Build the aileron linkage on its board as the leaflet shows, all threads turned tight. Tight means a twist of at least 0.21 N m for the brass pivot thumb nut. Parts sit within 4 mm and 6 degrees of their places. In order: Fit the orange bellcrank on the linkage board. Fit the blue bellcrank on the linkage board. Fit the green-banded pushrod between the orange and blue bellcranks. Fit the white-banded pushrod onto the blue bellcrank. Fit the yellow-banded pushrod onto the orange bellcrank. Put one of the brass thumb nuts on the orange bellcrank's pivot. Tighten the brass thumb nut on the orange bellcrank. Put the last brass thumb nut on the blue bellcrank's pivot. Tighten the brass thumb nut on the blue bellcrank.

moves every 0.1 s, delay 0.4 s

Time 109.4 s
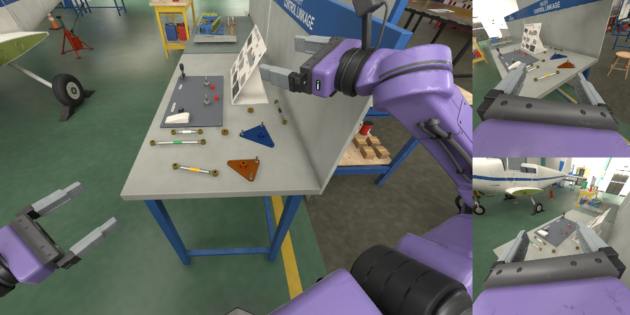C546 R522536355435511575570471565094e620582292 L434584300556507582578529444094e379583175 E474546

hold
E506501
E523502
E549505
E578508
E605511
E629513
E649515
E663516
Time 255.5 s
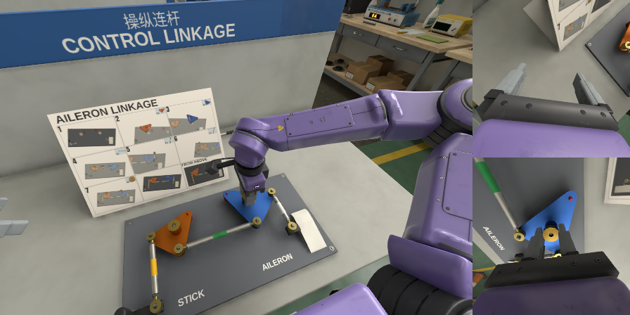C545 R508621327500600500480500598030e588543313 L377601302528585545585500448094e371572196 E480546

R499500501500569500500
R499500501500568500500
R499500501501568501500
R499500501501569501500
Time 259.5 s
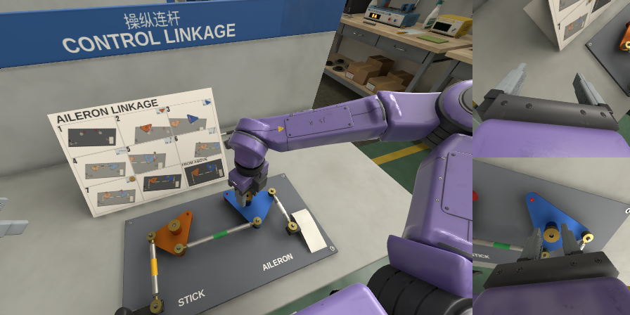C545 R508621327500600501564500577039e588544314 L377601302528585545585500448094e371572196 E480546

R500500499500431499500
R500500500500431499500
R500500500500431500500
R500500500500432500500
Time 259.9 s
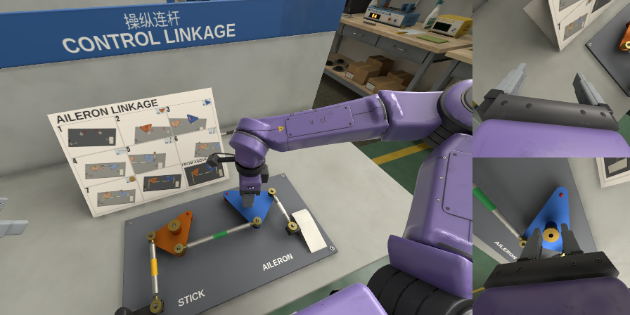C545 R508621327500600501487499599039e588543313 L377601302528585545585500448094e371572196 E480546

R500500500500432500500
R500500500500432500500
R500500500500431499500
R500500500500433499500
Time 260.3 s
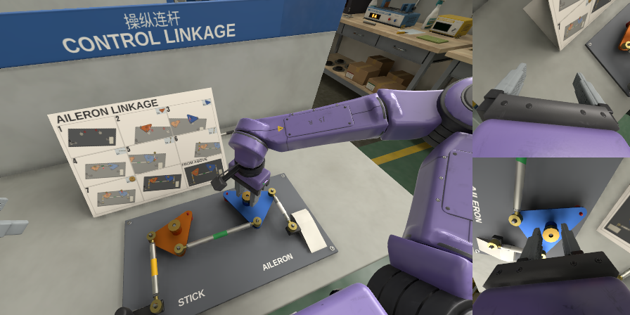C545 R508621327500600501418500557039e588543313 L377601302528585545585500448094e371572196 E480546

R500500500500450499500
R500500500500472500500
hold
R501500500500498500461
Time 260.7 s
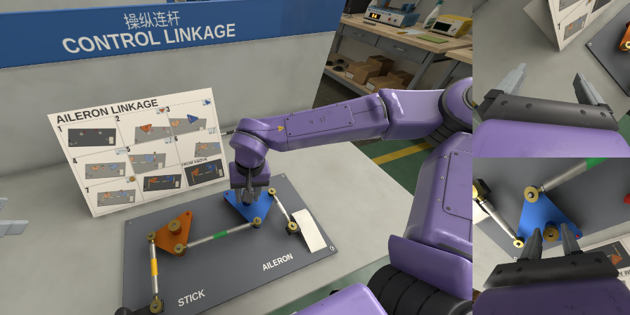C545 R508621327500600500402500479039e588542313 L377601302528585545585500448094e371572196 E480546

hold
hold
hold
R500500499500502500500
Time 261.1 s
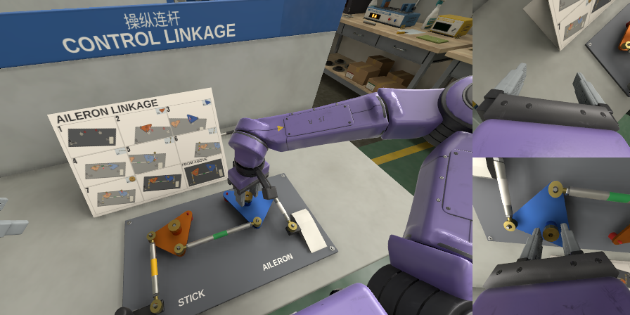C545 R508621327500600500421500439039e587542313 L377601302528585545585500448094e371572196 E480546

R500500499500519500500
R500500499500541500500
R500500499500558500500
R500500499500566500500
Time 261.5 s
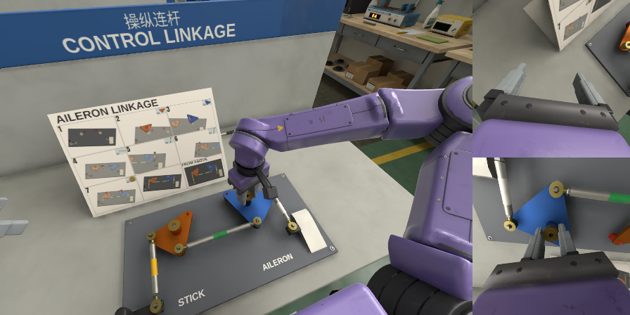C545 R508621327500600500421500439030e587542313 L377601302528585545585500448094e371572196 E480546

R500499499500568501500
R500499499500569501500
R500499499500568501500
R499499499500568501500
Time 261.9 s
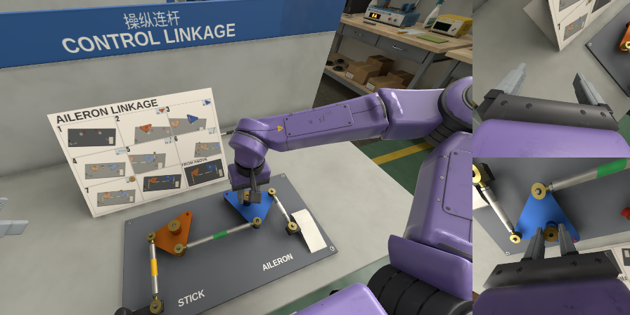C545 R508621327500600501402500482030e587542313 L377601302528585545585500448094e371572196 E480546

R499499499500568501500
R499499500500569501500
R499499500500569501500
R499499500501569501500
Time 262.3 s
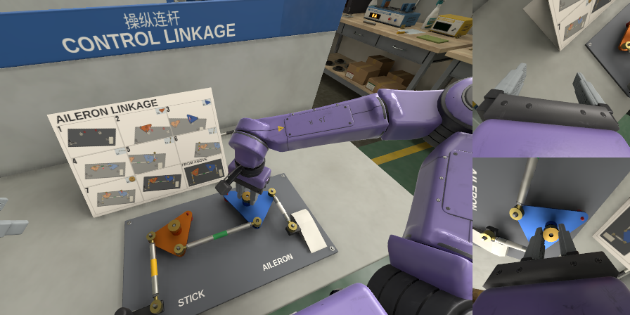C545 R508621327500600500420500560030e588543313 L377601302528585545585500448094e371572196 E480546

R499499500501568501500
R499499500501568501500
R499499500501569500500
R499499500500569500500
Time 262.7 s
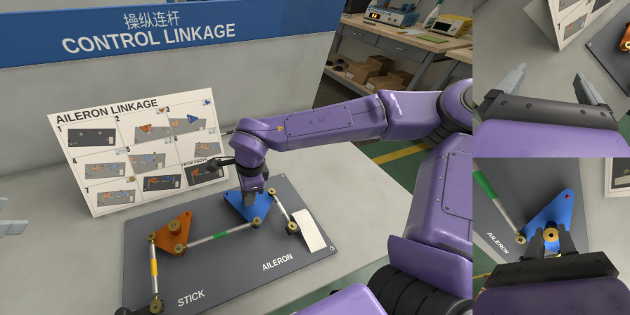C545 R508621327500600500490500599030e588543313 L377601302528585545585500448094e371572196 E480546

R499499501500569500500
R499499501500568500500
R499499501501568500500
R499499501501569500500
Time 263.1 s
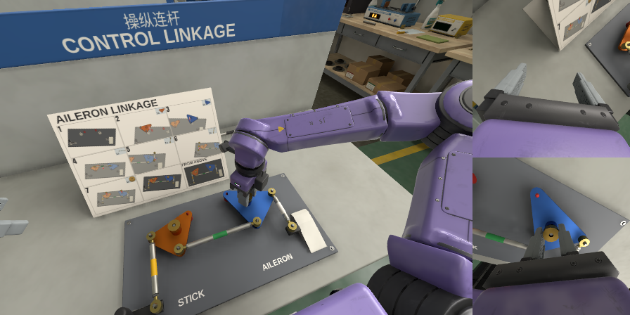C545 R508621326500600500566500575030e588544313 L377601302528585545585500448094e371572196 E480546

R500499501500569500500
R500499501500569500500
R500499501500569500500
R500499501500568500500
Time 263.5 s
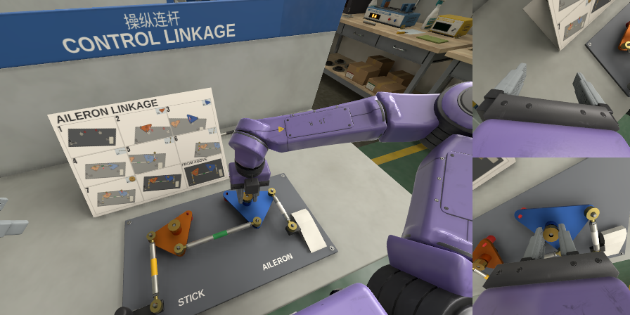C545 R508621327500600500600500503030e588545314 L377601302528585545585500448094e371572196 E480546

R500499501500568500500
R500499501500568500500
R500499500500569500500
R500499500501568500500
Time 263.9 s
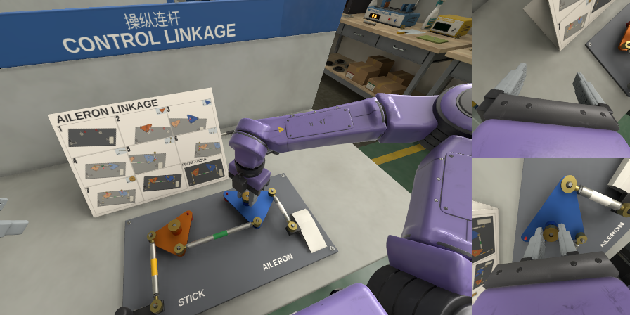C545 R508621327500600500570500429030e589546314 L377601302528585545585500448094e371572196 E480546

R500499500500550500500
R500498500500528500500
hold
hold
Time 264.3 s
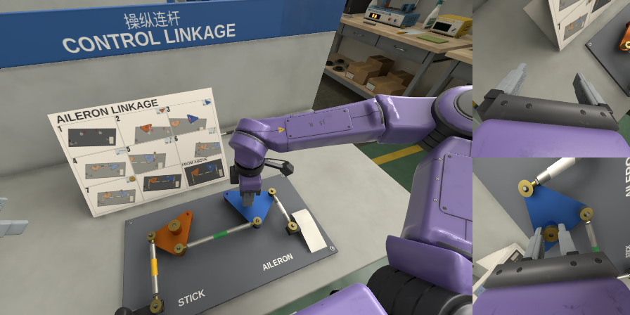C545 R508621327500600500496500400030e589547315 L377601302528585545585500448094e371572196 E480546

hold
hold
hold
hold
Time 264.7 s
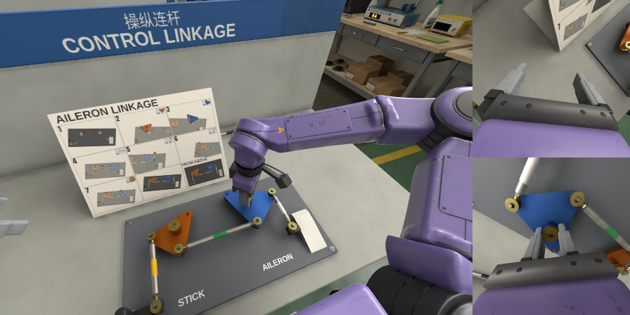C545 R508621327500600500462500407030e589547315 L377601302528585545585500448094e371572196 E480546

R501497499
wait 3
R501497499500500500510
R501497499500500500509
hold
R500500500
R500500501500498500500
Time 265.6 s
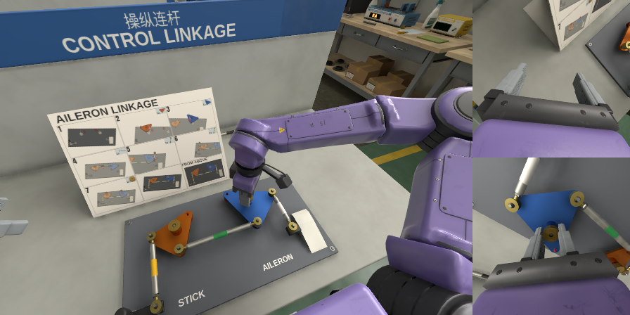C546 R508621326500600500462500408030e589547314 L377601302528585545585500448094e371572196 E480546

R500500500500481500500
R500500500500459500500
R500500499500442500500
R500500500500435500500
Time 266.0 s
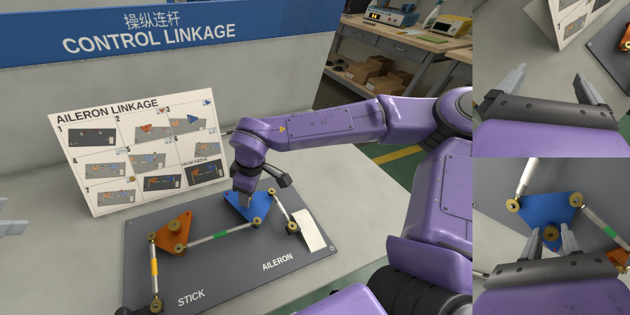C545 R508620327500600500462500408039e589547315 L377601302528585545585500448094e371572196 E480546

R500500500500432500500
R500500500500431500500
R500500500501431500500
R500500500501432500500
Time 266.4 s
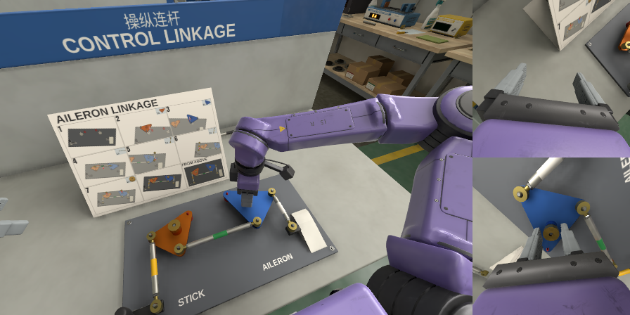C545 R508620327500600500499500400039e589547314 L377601302528585545585500448094e371572196 E480546

R500500500501432500500
R500500500500432499500
R500500500500431499500
R500500500500431499500
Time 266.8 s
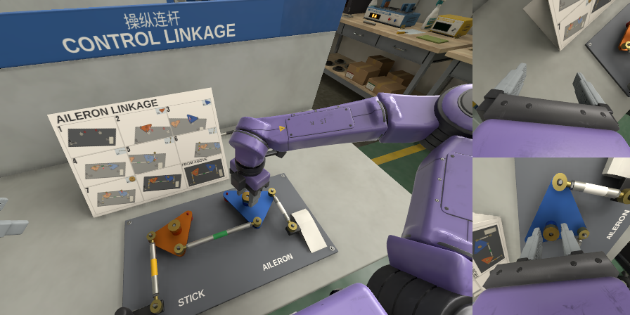C545 R508621327500600500573500431039e589546314 L377601302528585545585500448094e371572196 E480546

R500499500500432500500
R501499500500432500500
R501500500500432500500
R500500500500431500500
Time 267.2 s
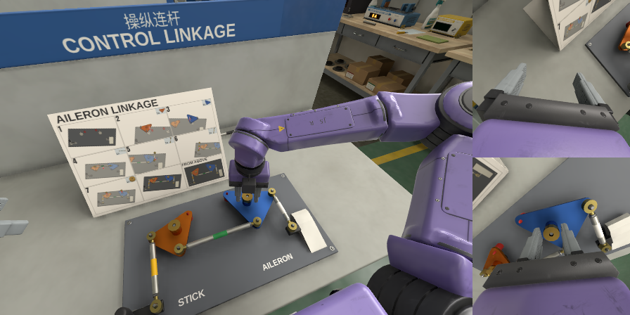C545 R508621327500600500600500506039e588545314 L377601302528585545585500448094e371572196 E480546

R500500500500431500500
R500500500500431500500
R500500500500432500500
R500500500500432499500
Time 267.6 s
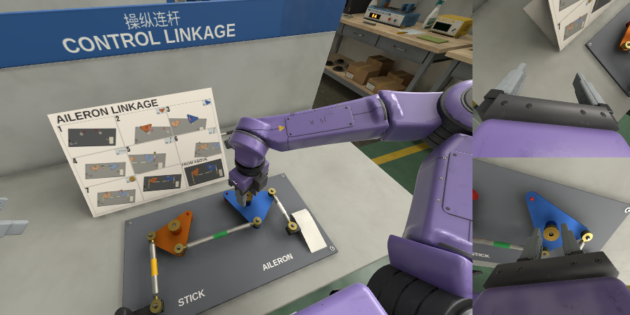C545 R508620327500600501564500577039e588544313 L377601302528585545585500448094e371572196 E480546

R500500500500432499500
R500500500500432500500
R500500500500431500500
R500499499500431500500
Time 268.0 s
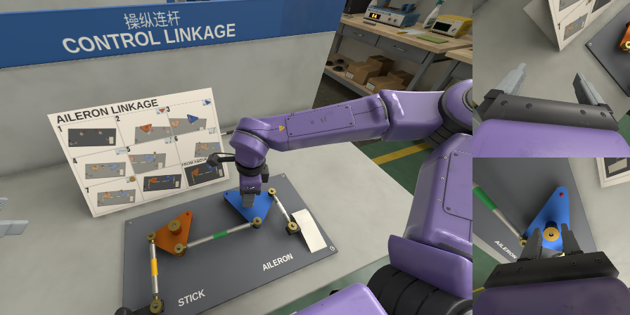C545 R508621327500600500486500599039e588543313 L377601302528585545585500448094e371572196 E480546

R500499499500431499500
R500500500500432499500
R500500500500432500500
R500500500500433500500
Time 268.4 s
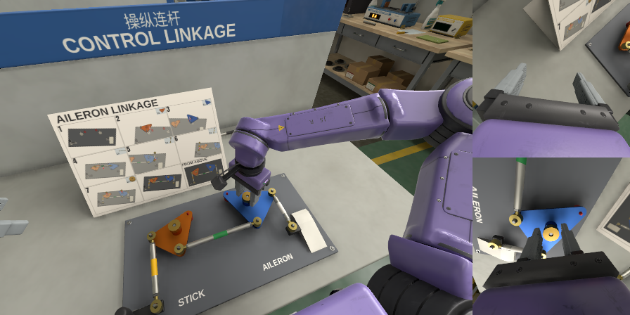C545 R508621327500600500418500558039e588543313 L377601302528585545585500448094e371572196 E480546

R501500500500450500500
R501500500500472500500
hold
R500500500500498500461
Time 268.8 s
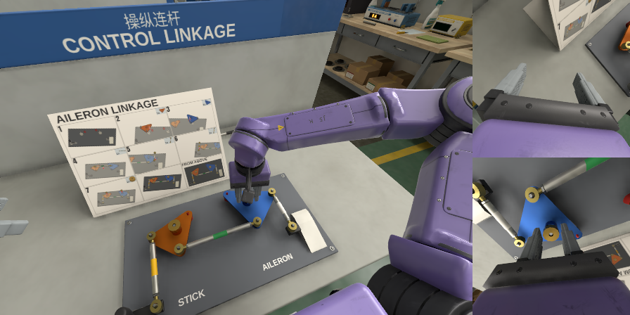C545 R508620327500600500402500479039e588542313 L377601302528585545585500448094e371572196 E480546

hold
hold
hold
R500500500500502500500
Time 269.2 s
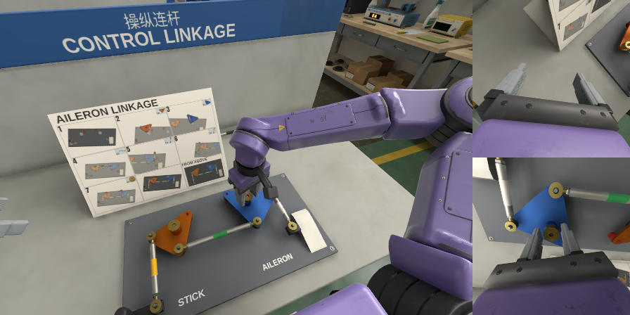C545 R508620327500600500421500439039e588542312 L377601302528585545585500448094e371572196 E480546

R500500500500519500500
R500500500500541500500
R500500500500558500500
R500500500500565500500
R500500500500568500500
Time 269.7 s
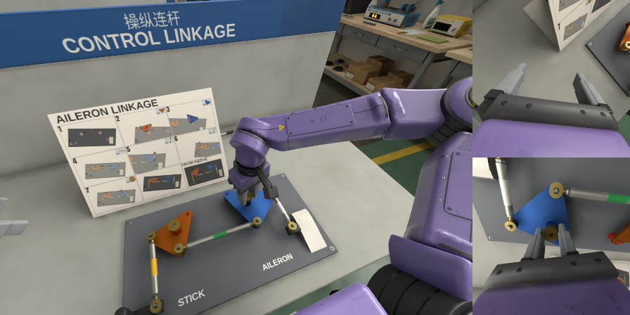C545 R508620327500600500421500439030e588542312 L377601302528585545585500448094e371572196 E480546

R500500500500569500500
R500500500500569500500
R500500500500568500500
R500500500500568501500
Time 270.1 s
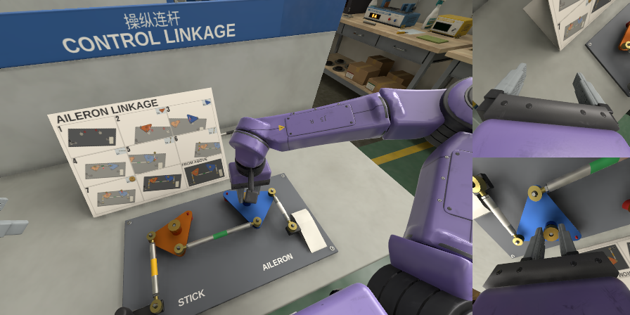C545 R508620327500600500400500492030e588542313 L377601302528585545585500448094e371572196 E480546

R500500500500568501500
R500500500500569501500
R501500500500569501500
R501500500500569500500
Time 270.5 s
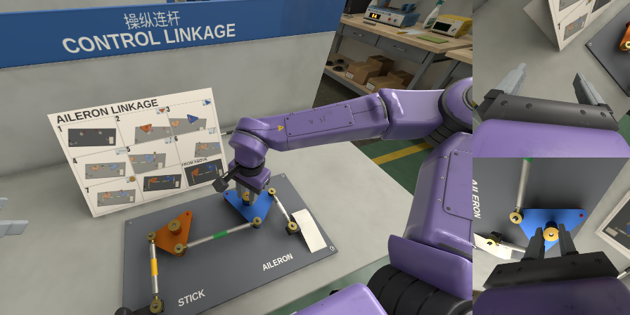C545 R508621327500600500427500568030e588543313 L377601302528585545585500448094e371572196 E480546

R501500500500568500500
R501500500500568500500
R501500499500569500500
R500499499500569500500
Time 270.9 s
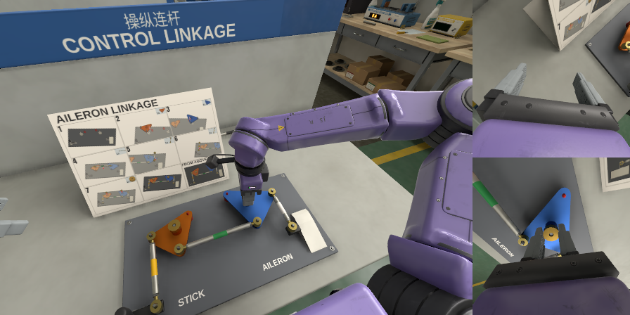C545 R508621327500600500500500600030e588543313 L377601302528585545585500448094e371572196 E480546

R500499499500569500500
R500499499500568501500
R500499499500568501500
R500499499500568501500
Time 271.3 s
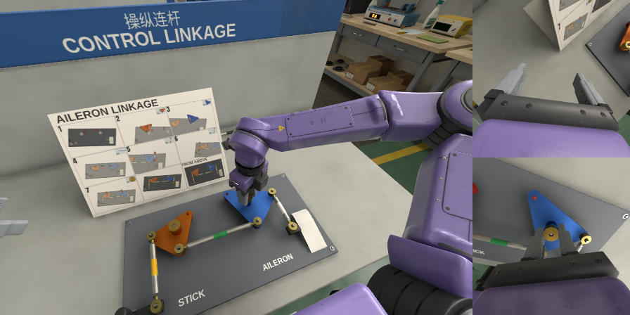C545 R508621327500600500573500568030e588544313 L377601302528585545585500448094e371572196 E480546

R500499499500569501500
R500499499500569501500
R500499499500569501500
R500499499500568501500
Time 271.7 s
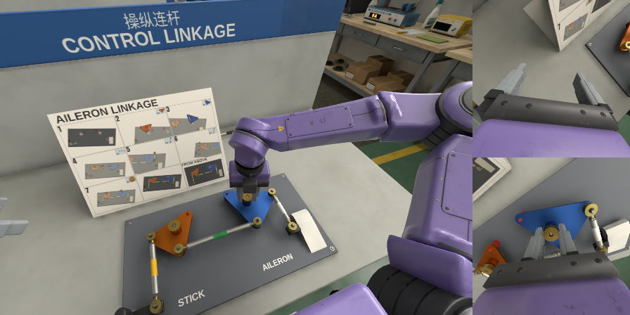C545 R508621327500600500600500493030e588545314 L377601302528585545585500448094e371572196 E480546

R500499499500568501500
R500499499500568501500
R500499500500567500500
R500499500500550500500
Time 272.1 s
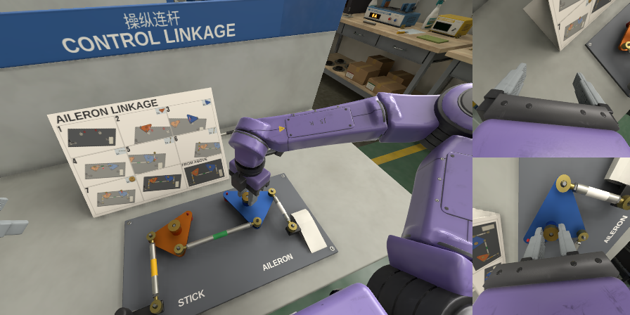C546 R508621327500600500562500422030e589546314 L377601302528585545585500448094e371572196 E480546

R500499500500528500500
hold
hold
hold
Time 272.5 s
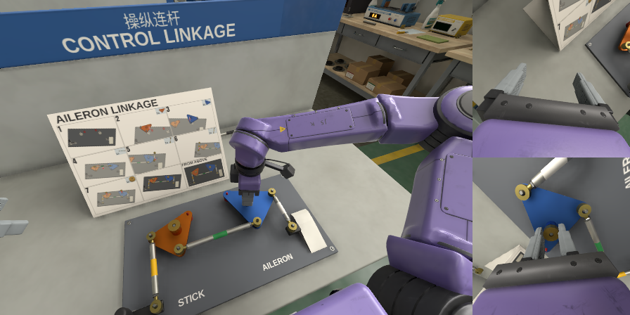C545 R508621326500600500486500401030e589547314 L377601302528585545585500448094e371572196 E480546

hold
hold
hold
R500500500
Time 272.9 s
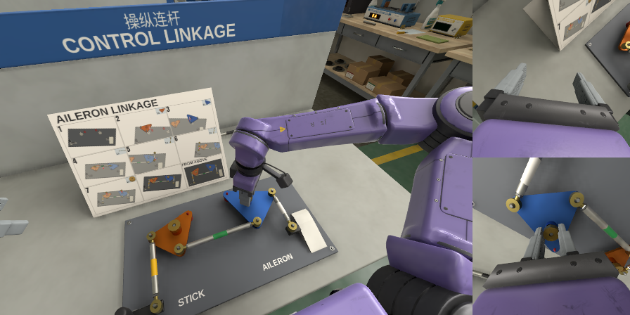C545 R508621327500600500463500407030e589547314 L377601302528585545585500448094e371572196 E480546

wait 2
R500500500500500500510
R500500500500500500509
hold
R500500500
R500500500500492500500
R500500500500471500500
R500500500500450500500
R500500500500437500500
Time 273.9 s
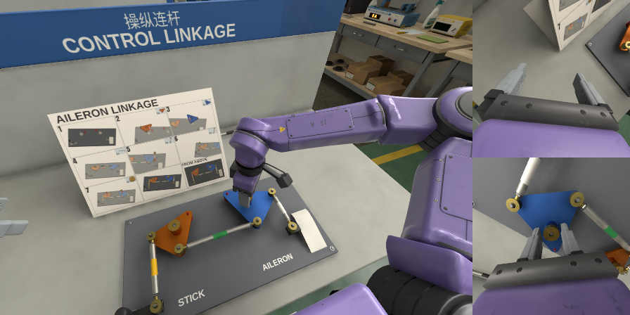C545 R508621327500600500462500407039e589547314 L377601302528585545585500448094e371572196 E480546

R500500500500433500500
R500500500501432500500
R500500500501431500500
R500499500501431500500
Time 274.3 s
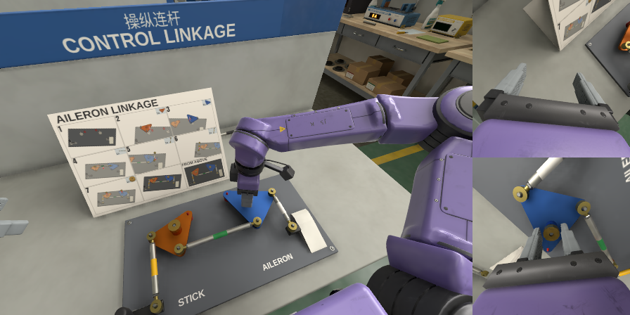C545 R508621327500600500499500400039e589547314 L377601302528585545585500448094e371572196 E480546

R500499500500431499500
R500500500500432499500
R500500500500432499500
R500500500500432500500
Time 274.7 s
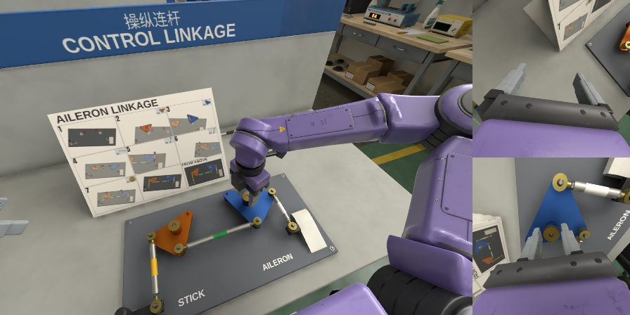C545 R508621327500600500572501431039e589546314 L377601302528585545585500448094e371572196 E480546

R500500500500431500500
R500500500500431500500
R500500500500431500500
R500500500500432500500
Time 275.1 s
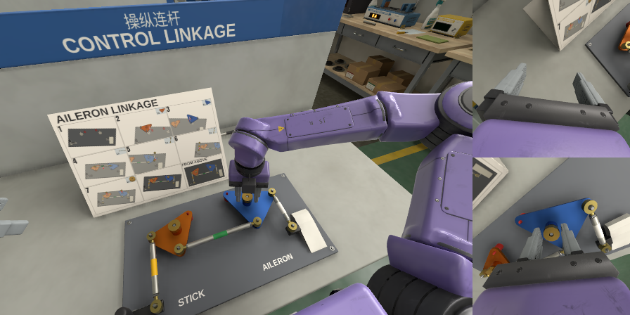C545 R508621327500600500600500506039e588545314 L377601302528585545585500448094e371572196 E480546

R500500500500432500500
R501500500500432500500
R501500500500431500500
R500500499500431500500
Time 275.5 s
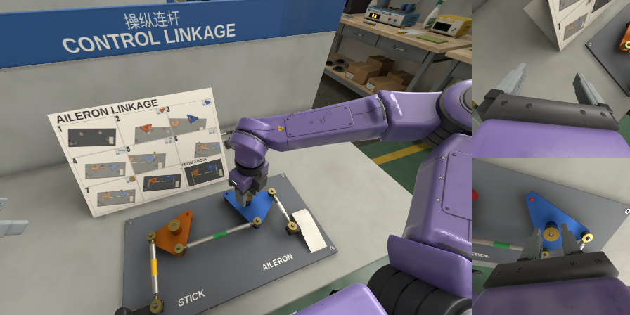C545 R508621327500600500563500578039e588544313 L377601302528585545585500448094e371572196 E480546

R500500499500431500500
R500499500500432499500
R500499500500432499500
R500499500500432500500
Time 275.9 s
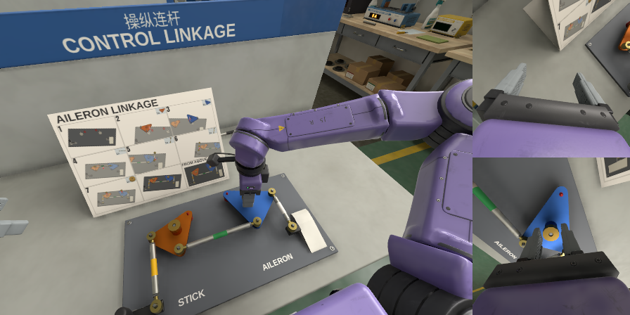C545 R508621327500600500486500599039e588543313 L377601302528585545585500448094e371572196 E480546

R500500500500431500500
R500500500500431500500
R500500500500432500500
R500500500500432500500
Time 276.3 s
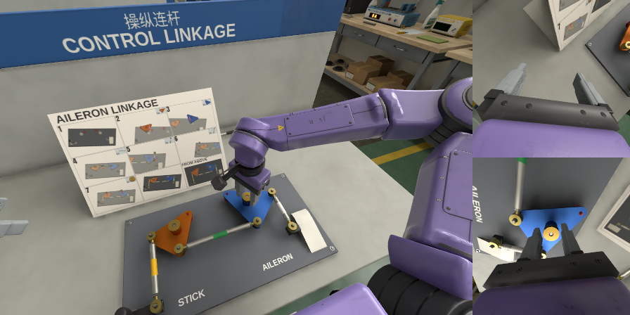C545 R508621327500600500418500557039e588542313 L377601302528585545585500448094e371572196 E480546

R500500500500440500500
R500500500500461500500
hold
hold
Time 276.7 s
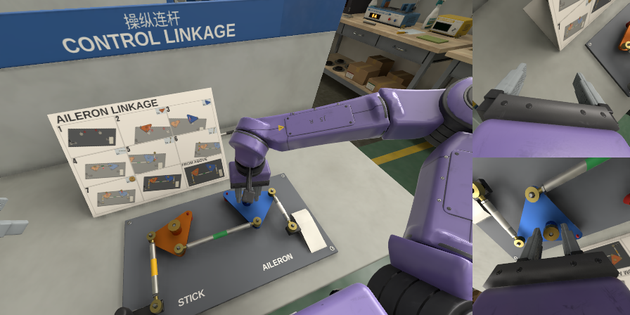C545 R508621327500600500402500479039e588542313 L377601302528585545585500448094e371572196 E480546

R500500500500499499461
hold
hold
hold
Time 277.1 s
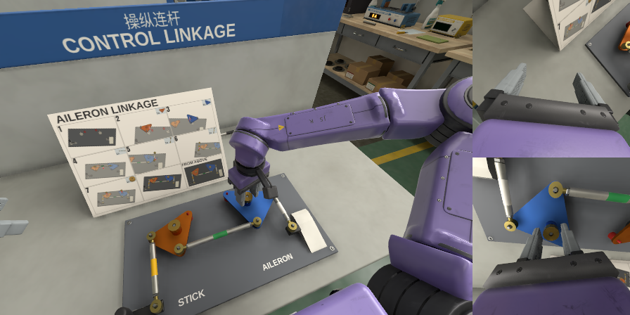C545 R508621327499600500421500439039e588542313 L377601302528585545585500448094e371572196 E480546

R500500500501509500500
R500500500501529500500
R500500500500550500500
R500500500500562500500
R500500500500566500500
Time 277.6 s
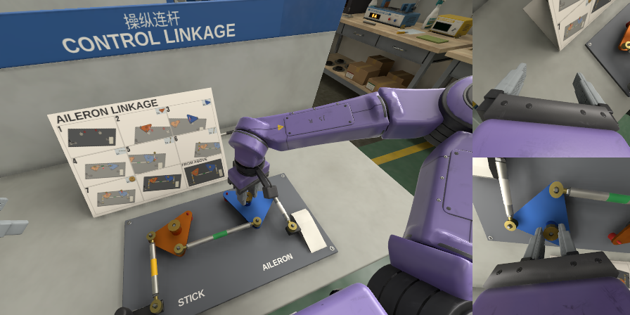C545 R508621327500600500421500439030e587542313 L377601302528585545585500448094e371572196 E480546

R500500500500567500500
R500500500500567500500
R500500500500567501500
R500500500500567501500
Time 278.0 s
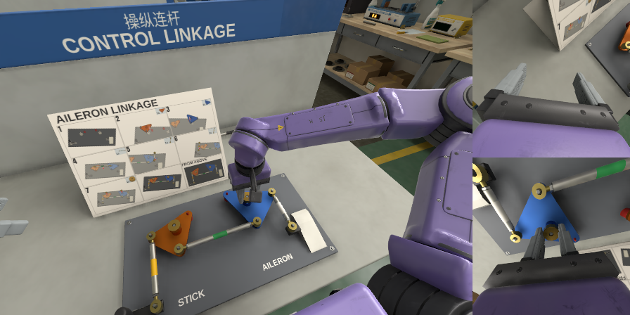C545 R508621327500600500402500482030e587542313 L377601302528585545585500448094e371572196 E480546

R500500500500567501500
R500500500500568501500
R500501500500568500500
R500501500500568500500
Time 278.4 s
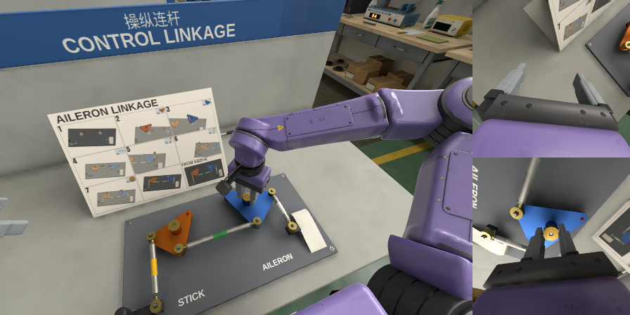C545 R508621327500600500418500558030e588543313 L377601302528585545585500448094e371572196 E480546

R500501500500567500500
R500501500500567500500
R500501500500567500500
R500501500500567500500
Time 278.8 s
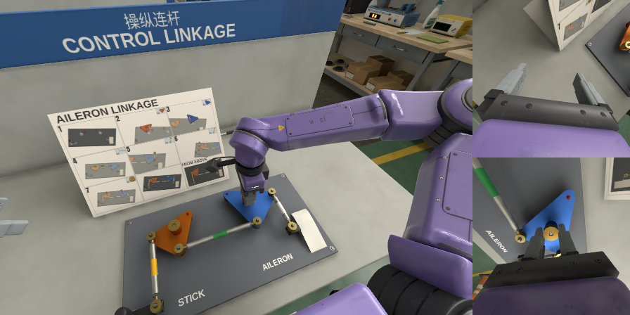C545 R508621327500600500486500599030e588543313 L377601302528585545585500448094e371572196 E480546

R500501500500567500500
R500501500500567500500
R500501500500568500500
R500501500500568500500
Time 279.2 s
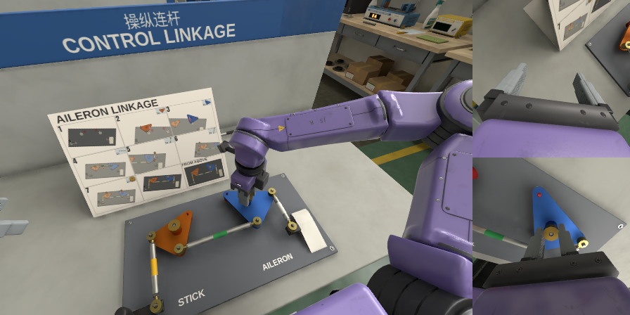C545 R508621327500600500562500579030e588544314 L377601302528585545585500448094e371572196 E480546

R500501500500568500500
R500501500500562500500
R500501500500548500500
R500501500500535500500
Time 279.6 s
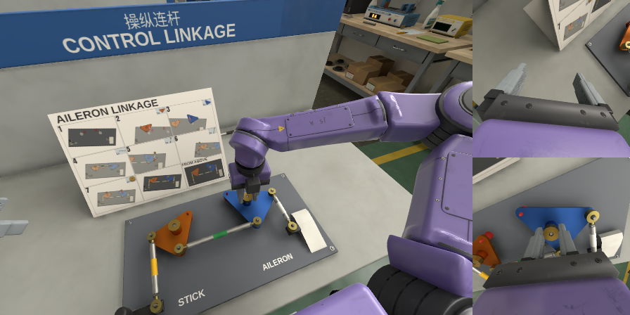C545 R508621327500600500599500510030e588545314 L377601302528585545585500448094e371572196 E480546

R500500500500527500500
R500500500500525500500
R500500500500524500500
R500500500500524500500
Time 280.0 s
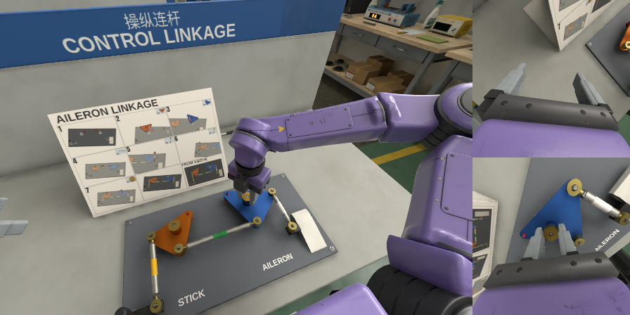C545 R508621327500600500580500440030e589545314 L377601302528585545585500448094e371572196 E480546

R500500500500524500500
R500500500500523500500
R500500500500493500500
hold
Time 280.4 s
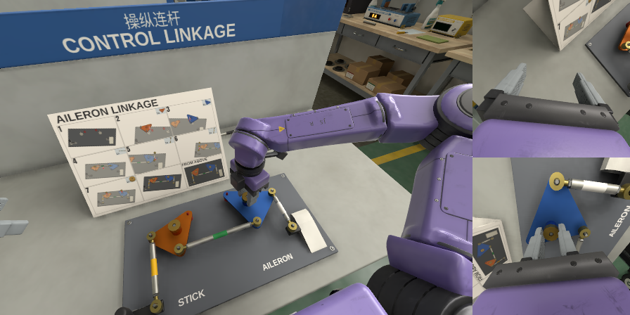C545 R508621327500600500558500418030e589546314 L377601302528585545585500448094e371572196 E480546

hold
hold
hold
R500500500500507500500
